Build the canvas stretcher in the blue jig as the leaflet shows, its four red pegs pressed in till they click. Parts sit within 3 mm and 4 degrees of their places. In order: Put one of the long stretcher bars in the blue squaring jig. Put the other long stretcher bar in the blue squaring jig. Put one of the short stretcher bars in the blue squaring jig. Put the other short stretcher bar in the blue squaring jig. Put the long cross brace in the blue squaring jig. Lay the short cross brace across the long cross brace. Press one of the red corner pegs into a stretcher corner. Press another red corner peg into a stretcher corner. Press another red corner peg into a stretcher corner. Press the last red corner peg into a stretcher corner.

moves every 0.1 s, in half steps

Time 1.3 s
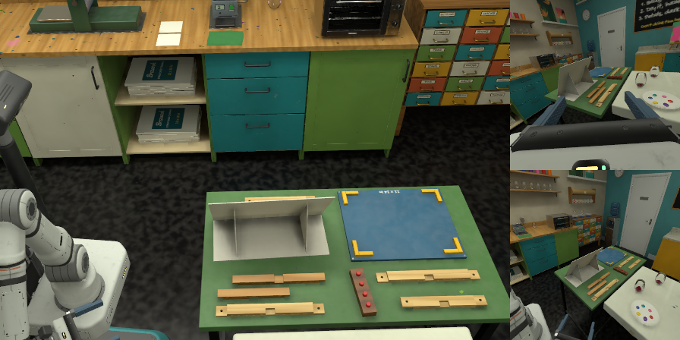C543 R401794421584511554554504416110e350720453

hold
R500496500
R500486500e500486500
R500472500e500470498
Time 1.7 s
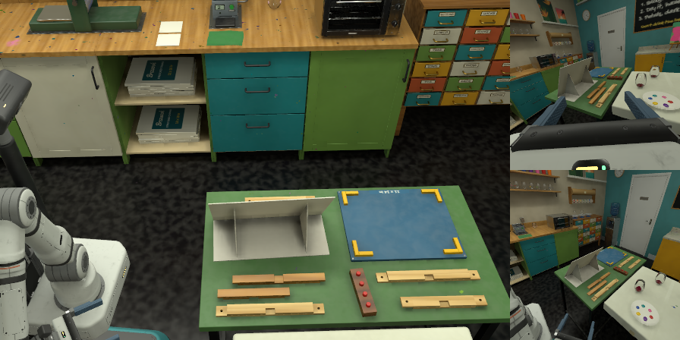C543 R401792421584511554554504416110e350719454

R500458500e500458498
R500450500e500454504
R500446500e500454508
R500450500e500456504
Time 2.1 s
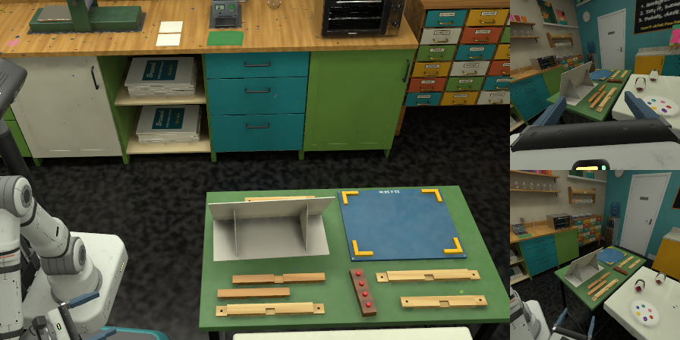C543 R401782421584511554554504416110e350710454

R500452500e500456502
R500456500e500456500
R500456500e500456500
R500458500e500458498
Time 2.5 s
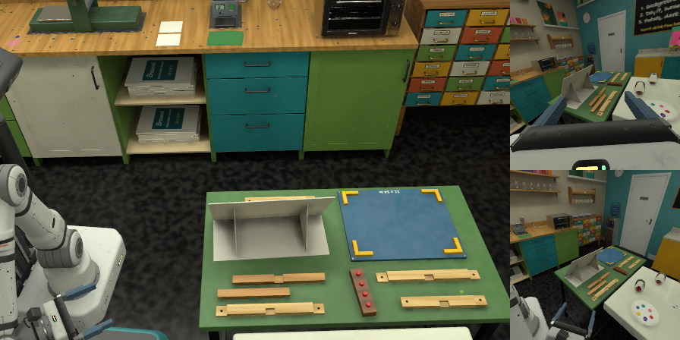C543 R401772421584511554554504416110e350700455

R500456500e500458500
R500460500e500458498
R500460500e500458498
R500458500e500458498
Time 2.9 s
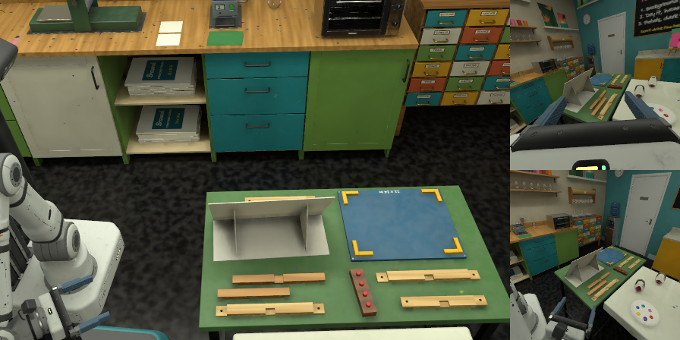C543 R401764421584511554554504416110e350692455

R500462500e500458496
R500472500e500462490
hold
hold
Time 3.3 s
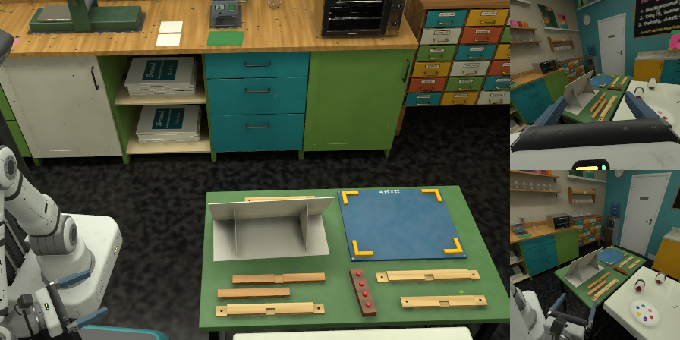C543 R401759420584511554554504416110e350684453

hold
hold
hold
R500500500500496500460
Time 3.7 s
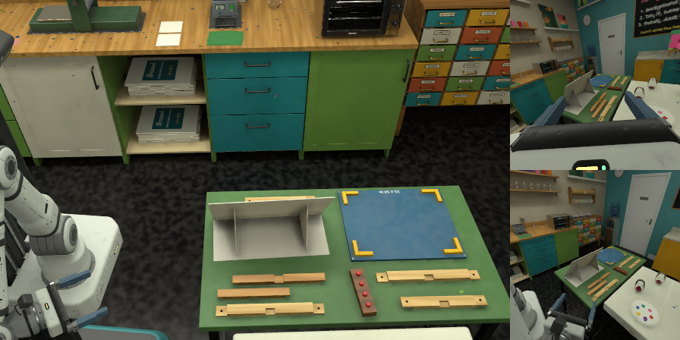C543 R401759421584511554554504416110e350685453

R498502502498490502460
R492510504496480504460
R488518505494472506460
R484524507492466508460
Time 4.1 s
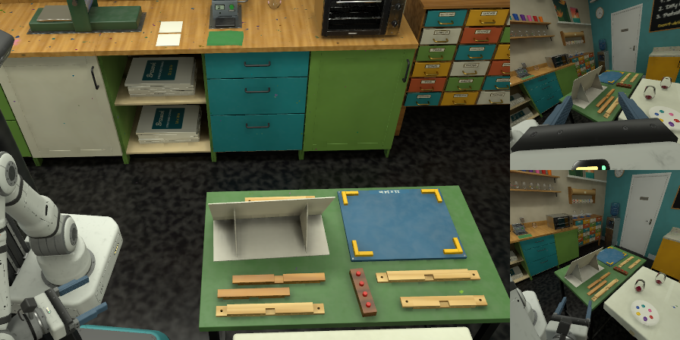C543 R400761421576514564564504423086e351686449

R482528507492464508464
R478530507490464508500
R478532505490462506500
R478532505490462506500
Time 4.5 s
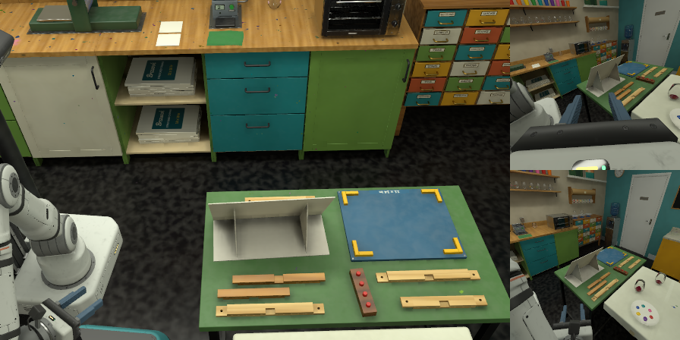C543 R395768423553523582584503445050e354689442

R478532505490462506500
R476532505490462504500
R476532503488462505500
R478532501488462505500
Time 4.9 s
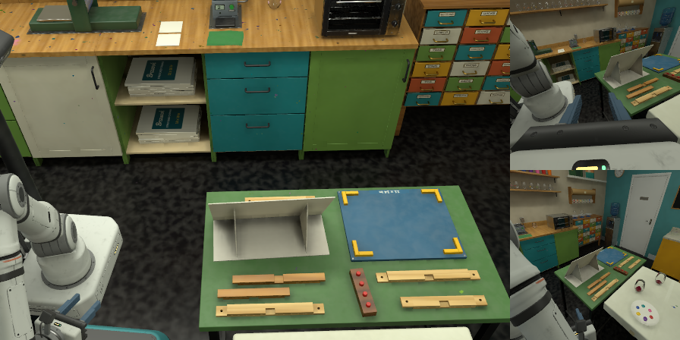C543 R390775424528531591595503469050e359692437

R478528501488462503500
R480526503490464500500
R484522501490468500500
R488514501492478500500
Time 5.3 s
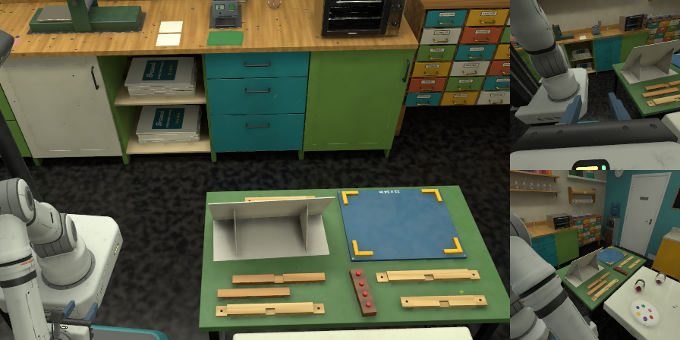C543 R387780424508537592600502491050e363693435

R494506500496486500500
R496502500498492500500
hold
hold
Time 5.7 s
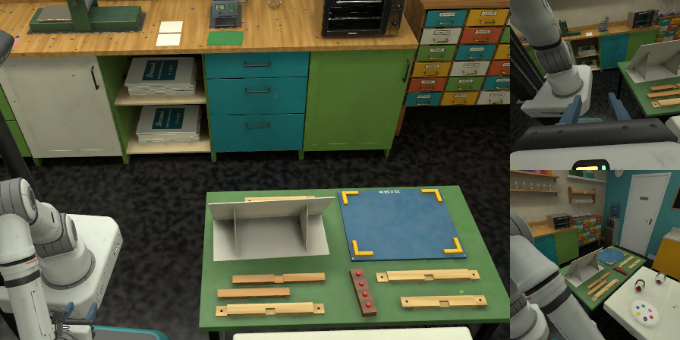C543 R386781424501539592600502498050e364694435

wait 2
B500500503
B500500508
B500500516
B500500525
B500500534
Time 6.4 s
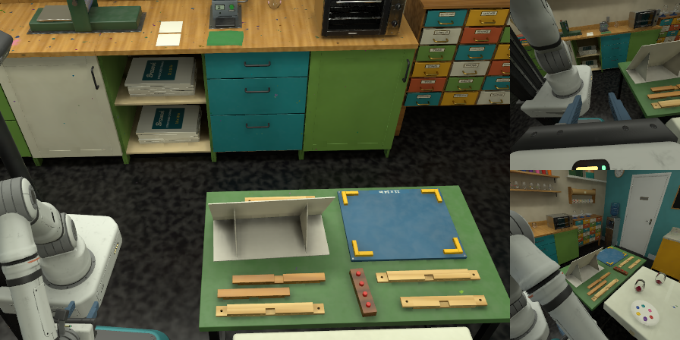C543 R387781425499539592600502500050e365694435

B500500542
B499500551
B499500558
R500500502 B500501564
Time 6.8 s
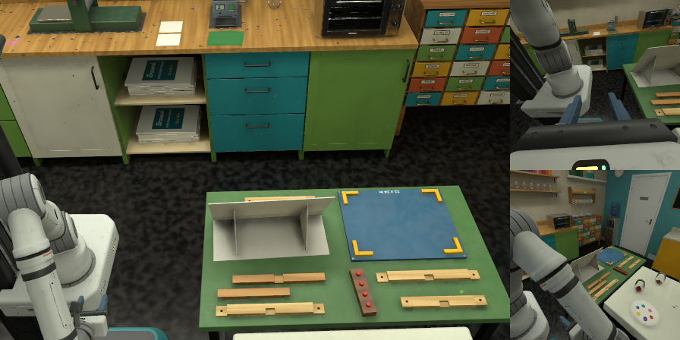C543 R392781430491539592600502509050e369694438

B500501572
B500501581
R502498500 B499500590
B501501595
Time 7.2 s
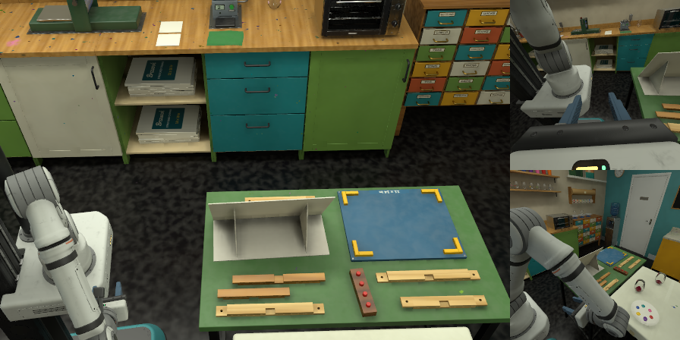C543 R399781438478539589597502523050e376693444

B501502601
B499500607
B499501611
R497500497500500500500 B501504612
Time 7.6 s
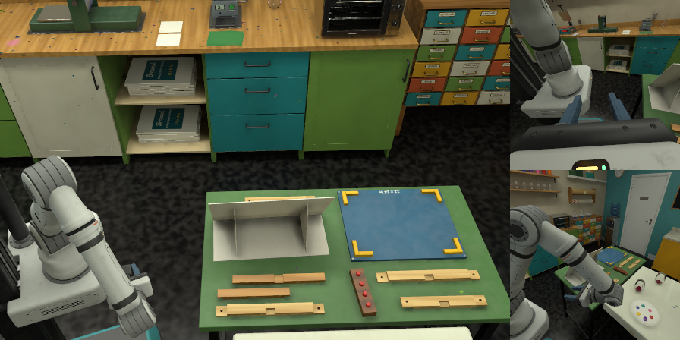C543 R407781452460539583590502543050e383693453

B500502616
B496498617
B498503617
B500507613
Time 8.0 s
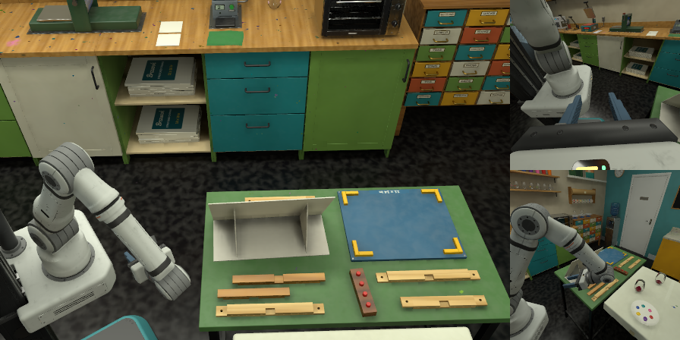C543 R413781470440539570577502564050e389693467

B499503617
B499502622
B503508615
B502507613
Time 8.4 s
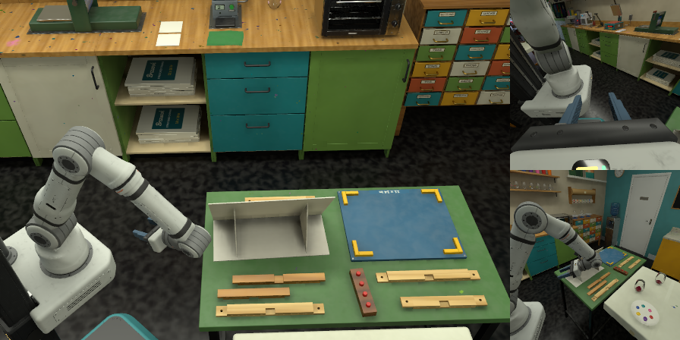C543 R413781493423539551556502583050e391693482

B499501609
B501504608
B503510600
B499504592
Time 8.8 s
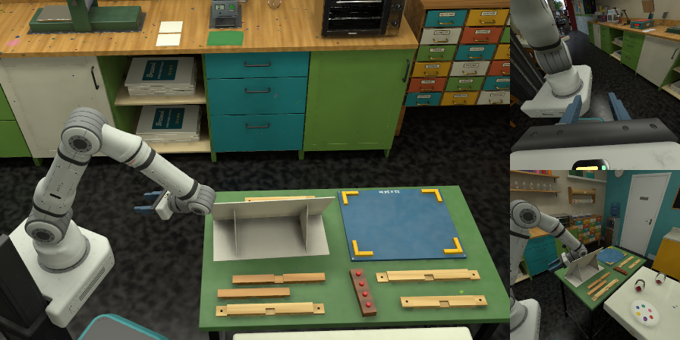C543 R407781516413540529533503594050e390693498

B497502597
B499509590
B498509591
B495505589
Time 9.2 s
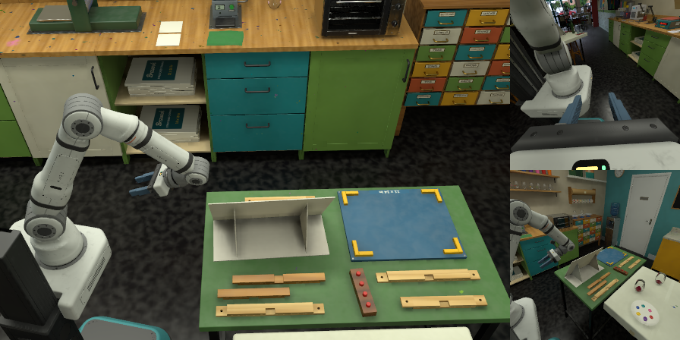C543 R398781532409540509511503599050e387693510

B496508588
B497512582
B496510583
B495509582
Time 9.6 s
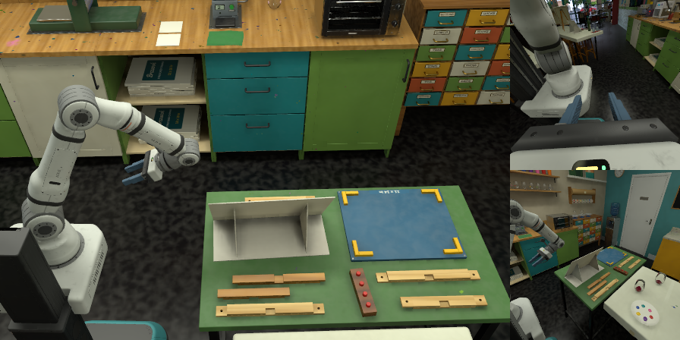C543 R390781542409540492493503600050e382693518

B498512573
B499513565
B498511559
B499512555
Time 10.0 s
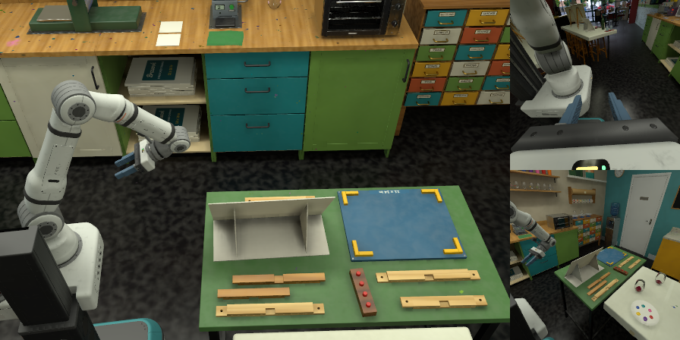C543 R383781548411540479478503598050e377693524

R505500497 B500513545
B500513539
B500512533
B501513525
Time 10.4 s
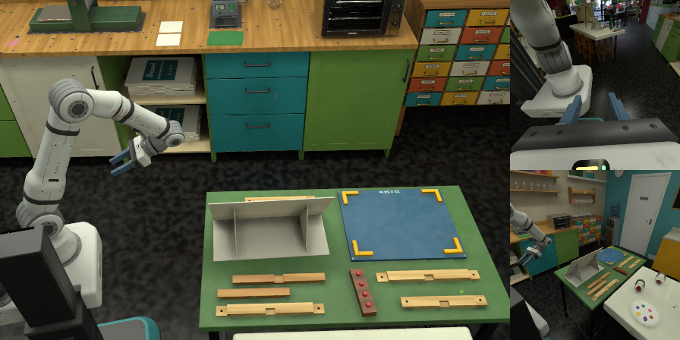C543 R378781551412540473471503596050e374693527

hold
R498500501 B503513510
B506513504
B509513499
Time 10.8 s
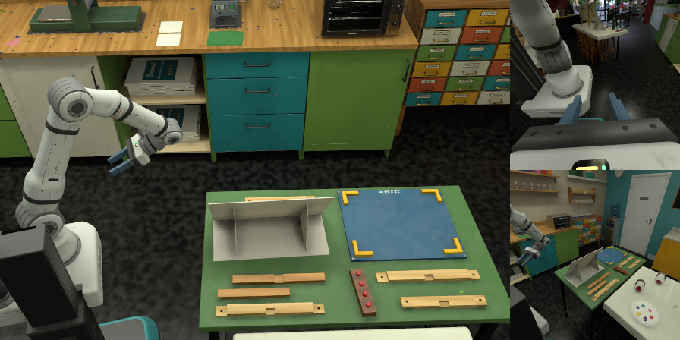C543 R376781552413539470468502595050e373693529

B512513492
B515512485
B519512478
R500500500500502500500 B522512471
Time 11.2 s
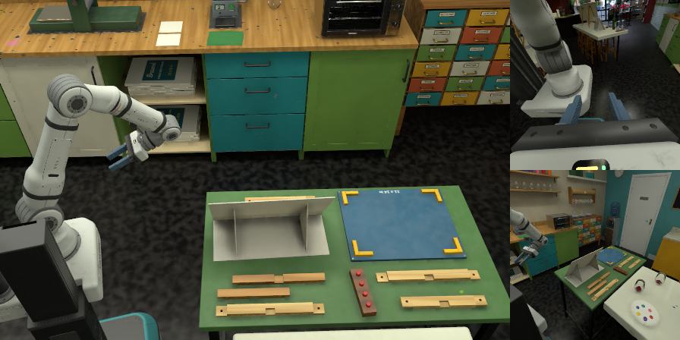C543 R375781558413539469468503595050e371693534

B524511464
B527510455
R503500499 B530509448
B533508443
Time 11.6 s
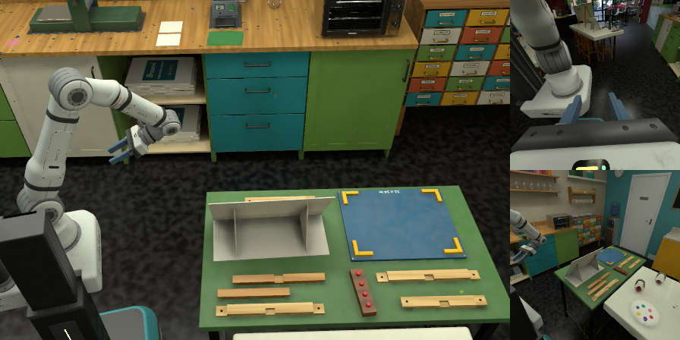C543 R374781565413540472470503595050e370693542

B536508438
B539506434
B541505430
B543504427
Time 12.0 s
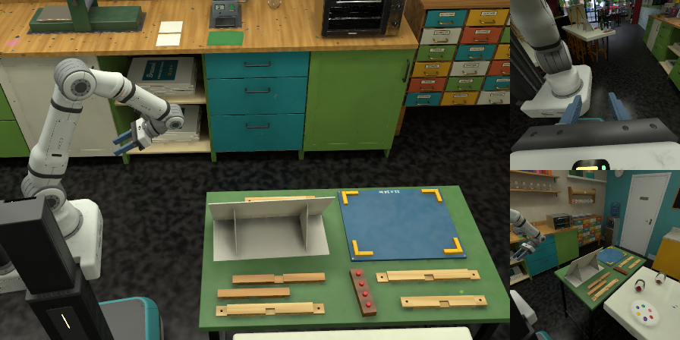C543 R375781578411539478477503597050e370693554

B545503425
B547501425
B549500423
B550498423
